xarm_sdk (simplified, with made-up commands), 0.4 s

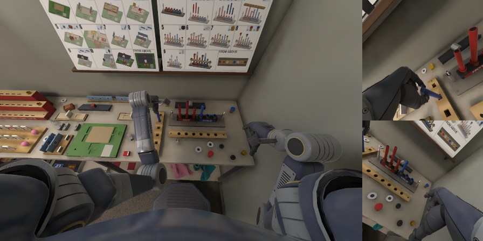R 330 -274 231, 0 0 -100, 100 0 0, 72, tips 15 -12 123, 15 106 124, 6 43 74, -10 40 67, -22 39 60. L 549 162 140, 0 0 -100, -100 0 0, 5, tips 15 -32 125, 16 -60 126, 6 -43 74, -10 -40 66, -21 -39 60. Base. Camera 104 1 700, 56 2 -83, 3 -100 0
right.set_servo_cartesian([329.8, -273.5, 231.1, -179.9, -0.1, 89.9])
right.set_gripper_position(635)
right.move_thumb(15.1, -12.3, 123.0)
right.move_index(15.3, 105.5, 123.8)
right.move_middle(6.0, 43.3, 74.0)
right.move_ring(-9.7, 39.8, 66.6)
right.move_little(-21.6, 39.3, 59.7)
left.set_servo_cartesian([548.5, 161.9, 139.9, -179.8, 0.2, -90.0])
left.set_gripper_position(44)
left.move_thumb(15.3, -31.9, 124.6)
left.move_index(15.9, -60.4, 125.9)
left.move_middle(6.4, -43.4, 74.1)
left.move_ring(-10.0, -40.0, 66.0)
left.move_little(-21.1, -39.2, 59.6)
base.move(0.0, 0.0, 0.0)

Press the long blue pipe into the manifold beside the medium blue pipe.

right.set_servo_cartesian([329.9, -273.3, 231.2, -179.9, -0.1, 89.9])
right.set_gripper_position(633)
right.move_thumb(14.9, -12.0, 123.1)
right.move_index(15.6, 105.6, 124.2)
right.move_middle(6.0, 43.3, 73.9)
right.move_ring(-9.8, 39.8, 66.4)
right.move_little(-21.5, 39.3, 59.6)
left.set_servo_cartesian([548.4, 162.3, 146.0, -179.8, 0.3, -90.0])
left.set_gripper_position(0)
left.move_thumb(16.8, -47.8, 119.0)
left.move_index(18.3, -44.1, 119.6)
left.move_middle(6.4, -43.4, 71.6)
left.move_ring(-10.0, -40.0, 63.5)
left.move_little(-21.1, -39.2, 57.6)
